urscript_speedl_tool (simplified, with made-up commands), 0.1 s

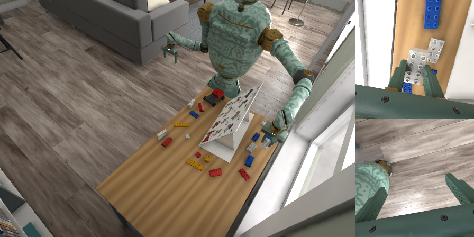R -5 1061 1528, -1 100 0, -77 0 63, 110. L 528 899 588, 0 100 -1, -75 1 66, 30. Base. Camera 1741, 4 78 63, 100 -6 0

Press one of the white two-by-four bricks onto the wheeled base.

right: speedl(in_tool([0.000, 0.000, 0.000, 0.00, 0.00, 0.00]), a=5)
right: rq_move(0)
left: speedl(in_tool([0.003, 0.004, -0.276, 0.00, 0.00, 0.00]), a=5)
left: rq_move(254)
set_base([0.000, 0.000, 0.00])
